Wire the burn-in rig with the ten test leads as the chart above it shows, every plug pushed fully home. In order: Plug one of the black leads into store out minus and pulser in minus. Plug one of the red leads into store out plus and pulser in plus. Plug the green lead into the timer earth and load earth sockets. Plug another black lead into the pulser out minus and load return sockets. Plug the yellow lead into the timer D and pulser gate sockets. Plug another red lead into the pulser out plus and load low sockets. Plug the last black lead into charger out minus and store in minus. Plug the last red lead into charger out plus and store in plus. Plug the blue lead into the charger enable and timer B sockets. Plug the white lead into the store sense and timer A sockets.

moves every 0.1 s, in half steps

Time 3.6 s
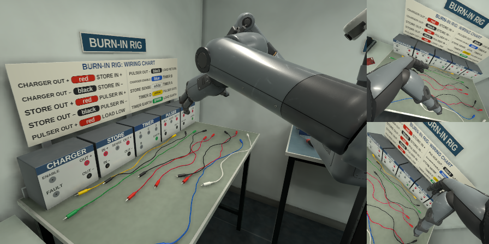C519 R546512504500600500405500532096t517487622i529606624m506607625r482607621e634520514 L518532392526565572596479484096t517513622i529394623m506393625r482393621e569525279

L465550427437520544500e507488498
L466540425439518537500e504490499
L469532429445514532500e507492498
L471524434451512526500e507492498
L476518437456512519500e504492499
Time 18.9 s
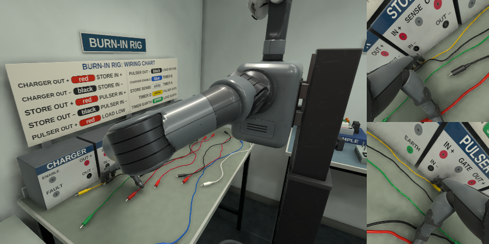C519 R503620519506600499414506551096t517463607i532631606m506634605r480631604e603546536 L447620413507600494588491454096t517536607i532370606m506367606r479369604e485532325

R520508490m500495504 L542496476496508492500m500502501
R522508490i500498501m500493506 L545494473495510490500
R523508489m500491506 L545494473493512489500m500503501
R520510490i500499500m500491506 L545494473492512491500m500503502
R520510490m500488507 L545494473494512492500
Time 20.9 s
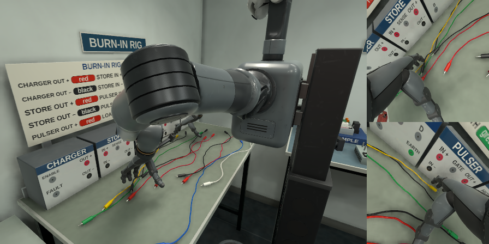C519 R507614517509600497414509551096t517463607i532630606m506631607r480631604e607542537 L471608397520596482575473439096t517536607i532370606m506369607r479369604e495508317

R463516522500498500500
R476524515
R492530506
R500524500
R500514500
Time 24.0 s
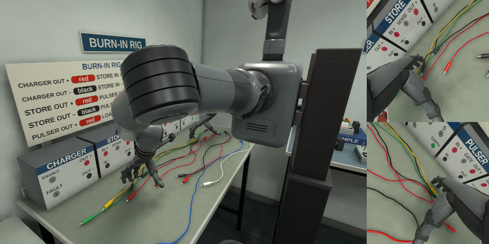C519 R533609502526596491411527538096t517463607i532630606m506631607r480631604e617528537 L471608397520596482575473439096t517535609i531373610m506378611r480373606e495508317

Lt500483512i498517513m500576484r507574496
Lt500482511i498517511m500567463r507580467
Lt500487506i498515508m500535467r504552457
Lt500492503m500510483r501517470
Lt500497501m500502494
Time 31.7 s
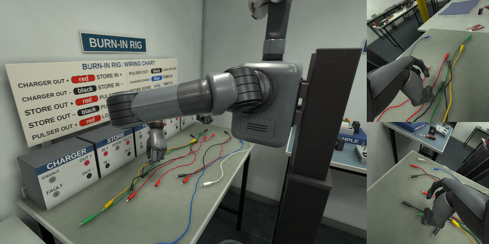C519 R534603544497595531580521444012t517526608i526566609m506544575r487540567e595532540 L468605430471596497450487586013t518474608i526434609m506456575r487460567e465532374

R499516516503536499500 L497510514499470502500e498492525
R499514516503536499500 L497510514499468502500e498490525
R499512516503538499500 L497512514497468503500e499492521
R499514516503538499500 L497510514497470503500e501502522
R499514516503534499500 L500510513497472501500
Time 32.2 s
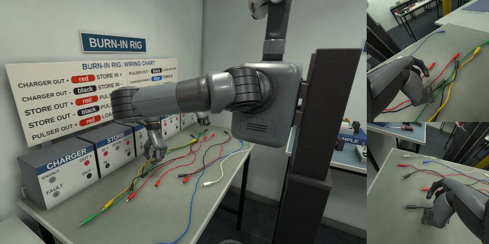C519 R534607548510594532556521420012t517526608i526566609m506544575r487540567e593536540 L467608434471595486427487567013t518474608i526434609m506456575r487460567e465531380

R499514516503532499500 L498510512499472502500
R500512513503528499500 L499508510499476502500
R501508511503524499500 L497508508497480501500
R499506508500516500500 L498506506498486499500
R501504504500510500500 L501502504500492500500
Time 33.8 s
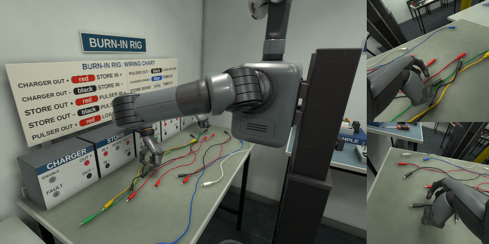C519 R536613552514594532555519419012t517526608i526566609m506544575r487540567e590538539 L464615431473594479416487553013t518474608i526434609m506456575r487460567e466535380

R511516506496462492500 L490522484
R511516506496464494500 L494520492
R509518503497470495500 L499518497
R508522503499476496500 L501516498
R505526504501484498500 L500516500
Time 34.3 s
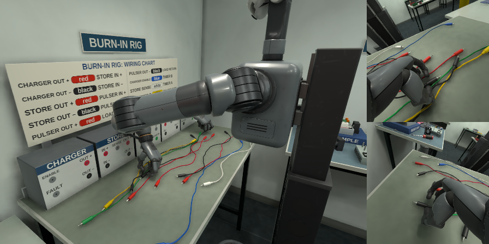C519 R538618554509594533579513440012t517526608i526566609m506544575r487540567e589539539 L462620429473594480417487554013t518474608i526434609m506456575r487460567e467537379

R502526501501492498500 L500514500
R500522500 L500510500
R500516500 L500510500
R500508500
hold
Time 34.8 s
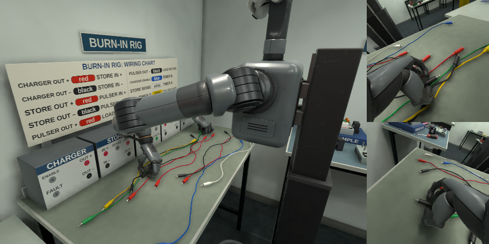C519 R539622554509594533581513442012t517526608i526566608m506544575r487540567e588541538 L463622429473594480417488554013t518475608i526434608m506456575r487460567e467538380

hold
Rt500505500i500496501 L499508502t500495500i500504501
R497502501 L497506503
Ri500496501
Rt500502500i500495500 L497506503t500499499i500501500r500500499
Ri500495500 Lt500494497i499506497m500500498r500500498
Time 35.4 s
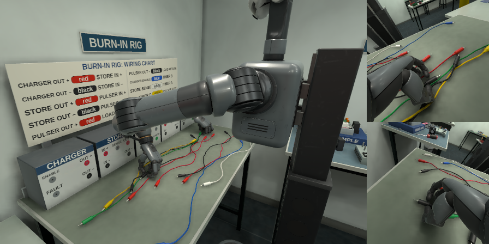C519 R539622554509594533581512442005t517531608i525561609m506544575r487540567e588541538 L463622429473594479417488554010t518472608i526435609m506456575r487460567e467538380

Rt500502500i500495500 Lt501488495i499512494m500500497r500500497
Rt500503500i500495500 Lt502484493i499516492m500500497r500500497
R499502502t500501500i500500501 Lt502487495m500500497r500500497
Rt501505497i500495497m500500498r500500498 Lt502488495i499510495m500500497r500500497
Rt501511494i499490493m500500497r500500497 Lt502488495i499511495m500500497r500500497
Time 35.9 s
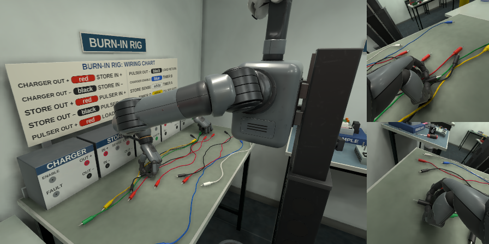C519 R538622554509594533581513442001t517533608i525557609m506544575r487540567e588541538 L462622429473594480417487554000t518465605i525442606m506456570r487460562e467539380

Rt502516491i499486490m500500497r500500497 Lt502487494i499512494m500500497r500500497
Rt502510495i499490494m500500497r500500497 Lt502487494i499513494m500500497r500500497
Rt503506498i500493497m500500497r500500497 Lt503487494i499514493m500500497
Rt503505499m500500497r500500497 Lt503486494m500500497r500499498
Rm500500497r500500497 Li499514493m500500497
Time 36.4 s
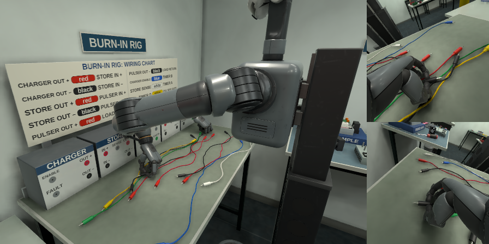C519 R538623554509594533581513442000t516535606i525556608m506544570r487540562e588541538 L462622429473594480417487554000t517464606i525443607m506456566r487459559e467538380

R497500501m500500497r500500497 Lm500499498
Lt503485493i499514492r500499499
Rm500500497r500501498
hold
hold
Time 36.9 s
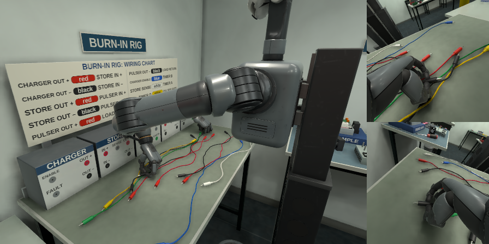C519 R538623554509594533581513442000t516534607i525556608m506544565r487541558e588541538 L462622429473594480417487554000t516463606i525443608m506455564r487458557e467538380

R500490500m500501498r500501499 L499494502
R500478500 L499482502
R500472500 L500474500i499515491
R501474498r500501499 L503472499
R501484498 L502482501
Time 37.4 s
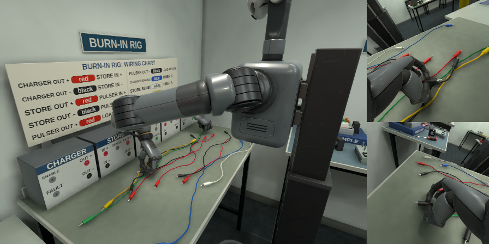C519 R538617554509594533581513442000t516534607i525555608m506545563r487542557e589538539 L462617430473594480417487554000t515463606i525443608m506455564r486458557e466536379

R500494500 L500494500
hold
R498500499
hold
hold
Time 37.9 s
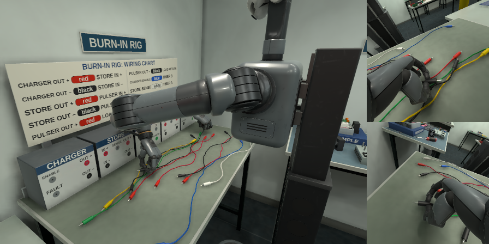C519 R538617554509594533581513442000t516534607i525555608m506545563r486543556e589538539 L462616430473594480417487554000t515463606i525443608m506455564r486458557e466536379

hold
R502500501
hold
R500496500 L500496500
R500488500 L500490500
R499480497499498502500 L500480500
R497474497499496502500 L500474500502502501500
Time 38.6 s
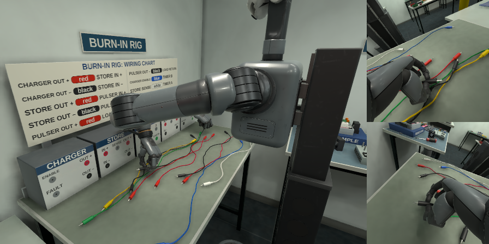C519 R538614554508594533581513443000t516534607i525555608m506545563r486543556e590537539 L462614430473594480417487554000t514463606i525443608m506455564r487458557e466535378

R494468492501492503500 L499468502503508503500
R492462487503488505500 L499464504503512503500
R487460483502484507500 L501462504505516504500
R482460477501478509500 L500460506506520506500
R477464473501472511500 L499464508508524507500
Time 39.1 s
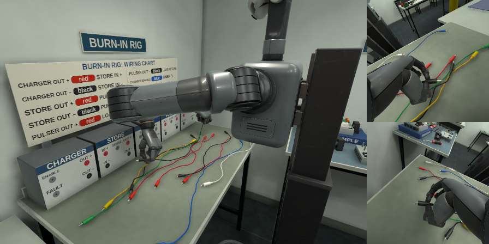C519 R535605551500594535586518452000t516534607i525555608m506545563r486543556e592531540 L462605431468594487423483562000t514463606i525443608m506455564r486458557e465528376

R473468468501468511500t503507497 L499466510511528506500
R471472465500466513500t504509496i499491494 L499470510513530506500
R470474465499466515500t503507497i499492495 L498474512513532506500
R468482464499466515500t503509496i499491494 L500482513513532504500
R466490461497466514500t503506498i499493496 L498488512513532504500
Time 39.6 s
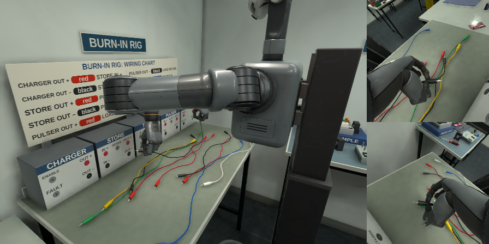C519 R525597540475592531594530484000t517534607i525555608m506545563r486543556e594528541 L461597435462592510447470579000t514463606i525443608m506455564r486458557e464522372

R466498457496464513500 L497496514516534503500
R463506454495464515500 L497504514516534503500
R459514453495466515500 L499514515514532503500
R459522451494466513500 L499522515515532501500
R458528448492464512500 L499528515515532499500
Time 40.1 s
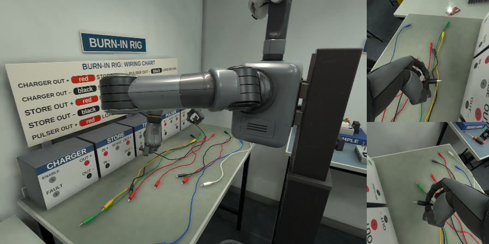C519 R514599527455588515589543514000t517534607i525555608m506545563r486543556e591530541 L461599440467588534475457587000t514463606i525443608m506455564r486458557e465521366

R456532448492464512500 L497530516515532499500
R456530449492466512500t503508496i499492495 L497530516513532498500
R456530449490466511500t501509496i499492496 L497530514513532498500
R459528457491470510500t501511495i499490495 L495530515514528496500
R463526467493474508500t502512495i499489494 L493526515510524495500
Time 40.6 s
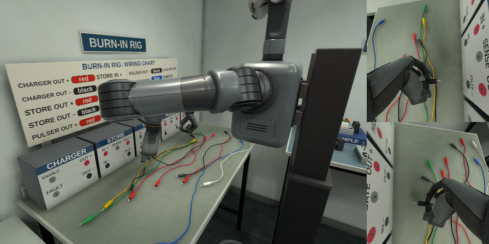C519 R501607513445583491576554537000t516534607i525555608m506545563r486543556e585536539 L461607445483583553499446584000t514463606i525443608m506455564r486458557e465524362

R466524474494478506500 L491522514507518498500
R470520482494484504500t503509497i499492496 L492520512507514498500
R478516491497490503500t503508497 L491516510505510497500
R484510497497494501500 L489510507
R490506499 L492506504
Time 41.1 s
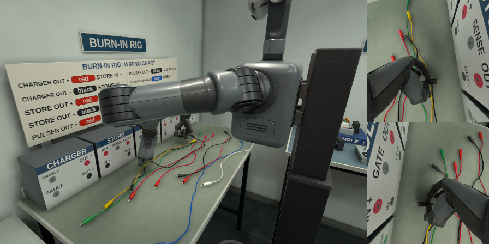C519 R493612508444581480568558545000t515535607i525555609m506545563r486543556e581540537 L459612449492580559508442581000t514463606i525443608m506455564r486458557e466527362

R493504502 L495504503
hold
hold
R502500501
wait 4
R497500501 L499500502
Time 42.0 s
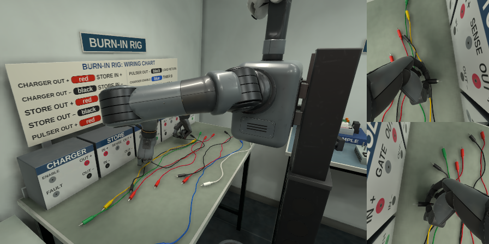C519 R493613508444581480568558545000t515535607i525555609m506545563r486543556e580540537 L458613449492580559508442581000t514463606i525443608m506455564r486458557e466527362

R490502505499504502500 L490502505502496501500
R481504513498510506500 L478504510506492502500
R470506520498514506500 L465506516506488502500
R463504522498512506500 L457506522506488502500
R468502519499508504500 L462502519504492501500
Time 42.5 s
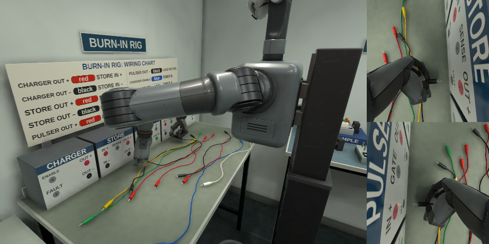C519 R486614512440578484569561538000t515535607i525555609m506545563r486543556e577542536 L451614453486578561502438579000t514463606i525443608m506455564r486458557e466529365

R477500513 L474500515502496501500
R487500508 L484498510
R494500504500500500500 L492500506
R497500501
hold
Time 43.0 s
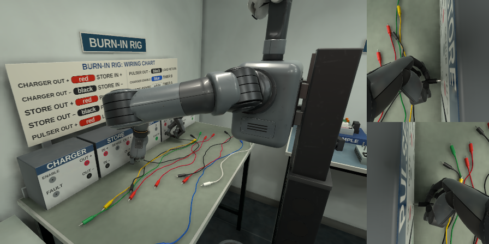C519 R483614515439578484570562537000t515535607i525555609m506545563r486543556e575542535 L447614455485577561501438578000t514463606i525443608m506455564r486458557e465530367

hold
hold
hold
hold
hold
hold
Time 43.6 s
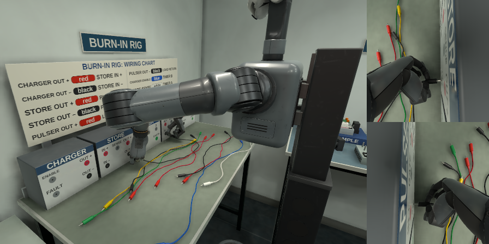C519 R483614515439578484570562537000t515535607i525555609m506545563r486543556e575542535 L447614455485577562501438578000t514463606i525443608m506455564r486458557e465530367

L503500497
L508500494
L505502497499502502500
L499504502
L494502504
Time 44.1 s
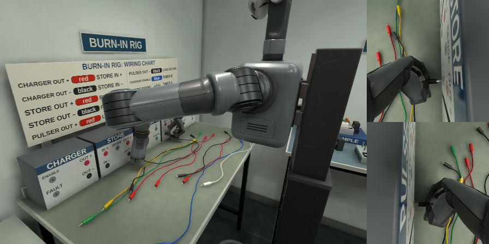C519 R483614515439578484570562537000t515535607i525555609m506545563r486543556e575542535 L447615455485577562502438578000t514463606i525443608m506455564r486458557e465530367

L492500506
hold
hold
L496498501
hold
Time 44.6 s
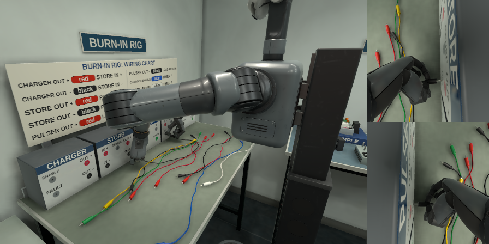C519 R483614515439578484570562537000t515535607i525555609m506545563r486543556e575542535 L447615455485577561502438578000t514462606i525443608m506455564r486458557e465530367

Lt507485492
hold
hold
L503498497
L508496494499502502500
L504494493499504502500
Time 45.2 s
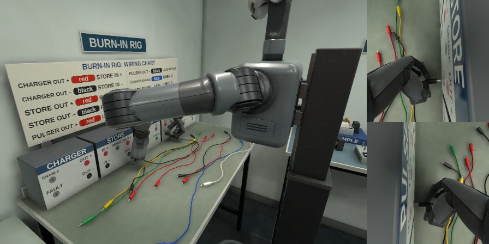C519 R483614515439578484570562537000t515535607i525555609m506545563r486543556e575542535 L448615455484577562503438578000t514463606i525443608m506455564r486458557e465530367

L497492497497504501500
L493494502
L492498506500502500500
hold
hold
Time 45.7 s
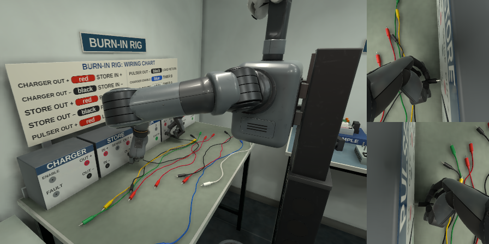C519 R483614515439578484570562537000t515535607i525555609m506545563r486543556e575542535 L447614455486578561505439579000t514462606i525443608m506455564r486458557e465529367

hold
hold
hold
L503500499
L508500496
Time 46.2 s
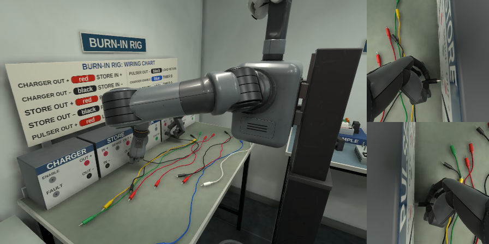C519 R483614515439578484570562537000t515535607i525555609m506545563r486543556e575542535 L447614455485577561505438579000t514463606i525443608m506455564r486458557e465529366

L509506497500498500500
L506510500
L501510504501498498500
L494506506
L492502506
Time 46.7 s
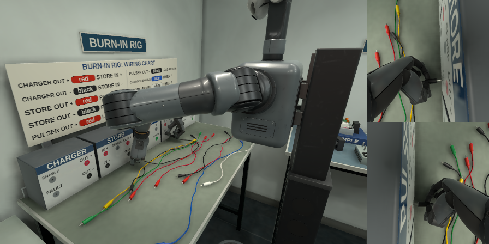C519 R483614515439578484570562537000t515535607i525555609m506545563r486543556e575542535 L447616455485577561503438579000t515463606i525443608m506455564r486458557e465530367

L492500504
hold
hold
hold
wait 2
R498494506493494489500t504511496i499490494 L492492497493506489500t507481489i498519487
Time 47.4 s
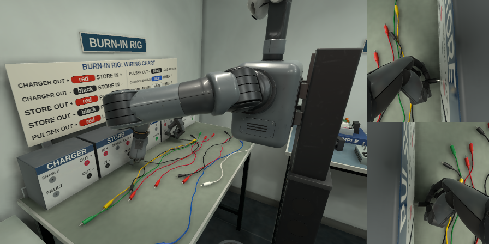C519 R483614515440578483570561537000t515535607i525555609m506545563r486543556e575542535 L446615455486578561503439579000t515463606i525443608m506455564r486458557e465531368

R494488511485490480500t504511495i499489493 L487484496489510477500t508480488i499520485
R488490511486496485500 L487486502489508475500
R487496508492504491500t505513494i499487492 L485494508492504480500t508480488
R487500506503506491500 L486498510488498492500
R485498508515506488500 L486496510482494503500
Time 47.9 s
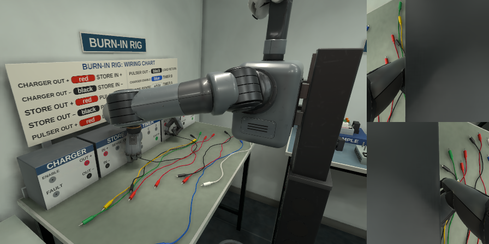C519 R481613516450584477577555533000t514536607i525555609m506545563r486543556e569542533 L445614455501585553497447585000t514462606i525443608m506455564r486458557e465531373

R483500507521506486500t506515493i499484490 L485498512476494509500
R480500508528502484500t506517491i498482488 L485502514472496514500
R482500504531500483500t507519489i499480485 L489502513470498515500
R485500501526500485500t508520488i499478483 L491502514476500515500
R486502504504500499500t508521487i498477482 L490504511497500503500
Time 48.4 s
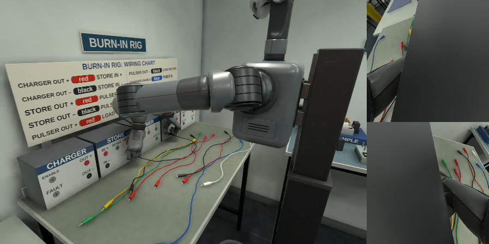C519 R480613517463593499584534542000t513538606i525556609m506545563r486543556e556539528 L443613456489594531499469595000t513461605i525443608m506455564r487458557e466530388

R487504508481500513500 L486506510520500490500
R488504511471500518500 L485506508531500483500
R488500511468500519500 L483504507531502483500
R486498510470500520500 L483500507531502483500
R486496510475498517500 L482496509526500485500
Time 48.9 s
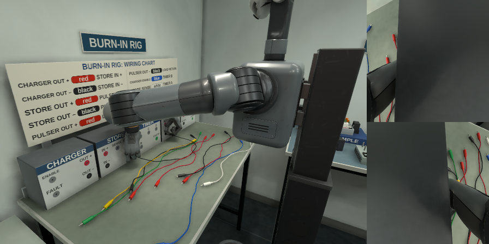C519 R480613517449583476577556530000t512538606i525556609m506545563r486543556e567542532 L443613456503584554492447584000t512461605i525443608m506455564r486458557e465532375

R482496509497498503500 L483498513504500499500
R481498506520500490500 L484502516484500511500
R479500506528500486500 L484502518473500516500t508482489i498520486
R479498508526500485500 L482502517473502516500
R480498510518500491500 L482502515484502510500
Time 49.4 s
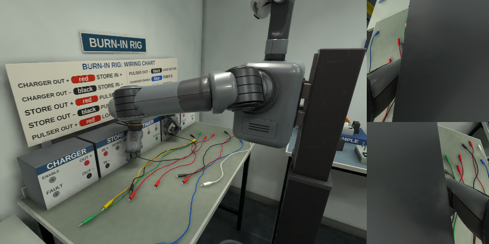C519 R480613517458590490582543538000t512539606i525556610m506545563r486543556e561540530 L443613456494592540497460592000t512460605i525442608m506455564r486458557e465531382

hold
hold
R491500503t507515492i499482488 L493502508t507487493i499516490
R498500499t502505498i499493497 L501500503t502495498i499506497e497488495
R501500498t500499500i500500501 L502500501t500501500i500500501
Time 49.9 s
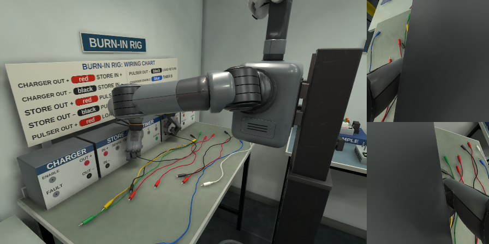C519 R480613517458590491582542538000t512538607i525556610m506545563r486543556e561540530 L443613456493592539497461592000t512460605i525442608m506455564r486458557e465529383

Ri500501500 L501502503i500499500
Rt500498499i500501499 Lt500502500i500499500
Rt500498499i500502499 L499502502t500502499i500498499
R501498498t501494500i501505499m500500502r500499502 L502498501t501507501i501495500m500501502r500501501
R504494495t503490501i501510499m500499505r500499505 L505494497t504512502i501491500m500501505r500501505
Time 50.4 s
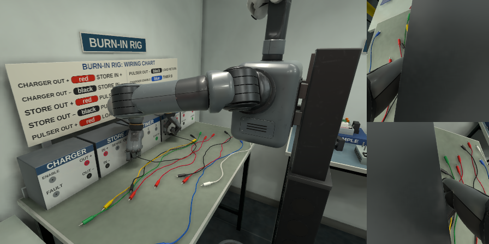C519 R480613517458590491582542538004t512533606i525561609m506545565r487542557e561540530 L443613456494592539497461592003t512466605i525437608m506455565r487458557e465529382

R513488494500498500500t504492502i501509499m500498507r500498506 L512488496499500502500m500500506r500502506
R520484490502496501500t504495501i501504500m500499507r500498506 L518484489499502502500t504506501i500498500m500500506r500501506
R531482483504492501500m500500506r500499505 L529480482499506504500i500501501m500500505r500501505
R541480478506488500500i500499500r500500504 L539480477499512504500t502500501m500501505
R544482475508486501500i500499500 L544482475498514506500r500500502
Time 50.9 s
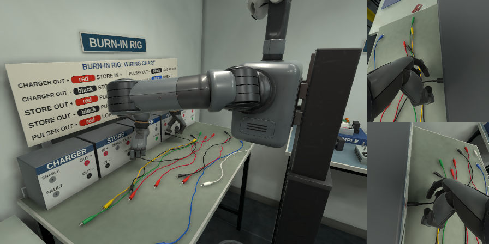C519 R488608513458590492579541546013t517526607i526567609m506544574r487540566e566537533 L451608451493592539504461592013t517474607i526433609m506456574r487460566e464525377

R542486476506484500500m500500501 L542486474498514506500
R533492482504488499500 L532490479499512504500
R520496490504492501500 L521494488499508502500
R508498494 L510498495499504502500
R503498499 L503500499
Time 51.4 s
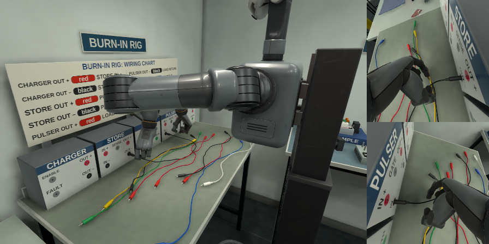C519 R494606509457590491574540554013t517526607i526567609m506543575r487540566e571535536 L457606447493592539513462592012t517474608i526433609m506456575r487460566e464522372

hold
hold
R503496499501502498500 L503498499500496500500
R506492500503506499500 L504494495499492502500
R510488501503512499500 L507490492497486501500
R516484501503516499500 L509488490497480501500
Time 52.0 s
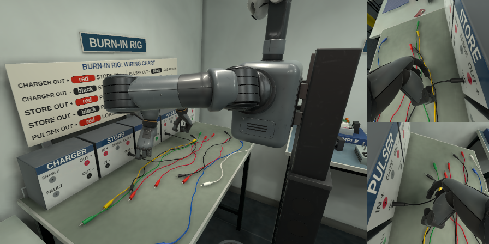C519 R496605509458591494577539551013t517526607i526567609m506543575r487540566e571534536 L458605446490592538508463593012t517474608i526433609m506456575r487460566e464522372

R523478501505520497500 L513484487497472503500
R525472500505524497500 L516480484495468503500
R527470501503528497500 L518478485493466502500
R528472503504530495500 L516480484493464502500
R530476506506528494500 L516482484495462503500
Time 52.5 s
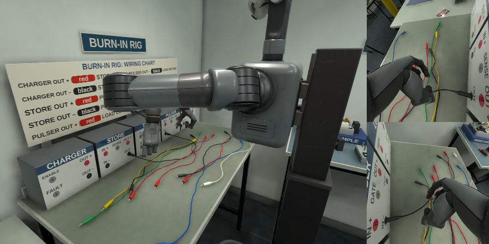C519 R503597510461592508588535532013t517526607i526567609m506543575r487540566e573532537 L462600442477593528480467592012t517474608i526433609m506456575r487460566e464521372

R532480506506528496500e506476506 L516486482493462502500
R533486509504530495500e504470506 L516492482493464502500
R535492514504530495500e509474505 L516496482494464500500
R538500519504528495500e518480508 L516502482494462500500
R537504521502528494500e517486506 L514506484494462500500
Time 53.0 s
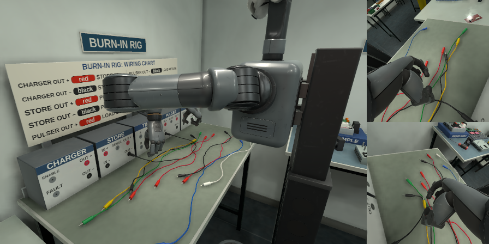C519 R513594514469593522595530508013t517526607i526567609m506543575r487540566e576526539 L466598436468594513449472581012t517474608i526433609m506456575r487460566e464522372

R539506521503530492500e517484506 L514506484492464499500
R539506521503530492500e518488504 L514506484492464497500
R539506521502528494500e525494506 L517508480494464498500
R539506521502528494500 L515508482494464498500
R537508521502528494500 L515508482492464497500
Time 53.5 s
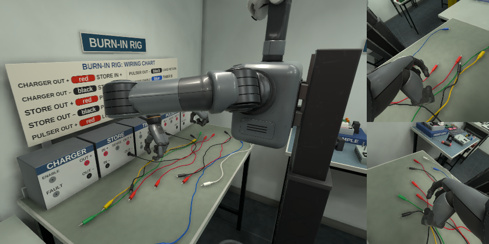C519 R524596520482594531595524482013t517526607i526567609m506544575r487540566e582524540 L470600431467594495424477560012t517474608i526433609m506456575r487460566e464525370

R535510520500528494500 L514508484492462497500
R538518519501530492500 L515514482495462496500
R538522519501530492500 L515516482495464496500
R537526516500528494500 L515518482495464496500e504506482
R535528516500528494500 L513520481495464496500
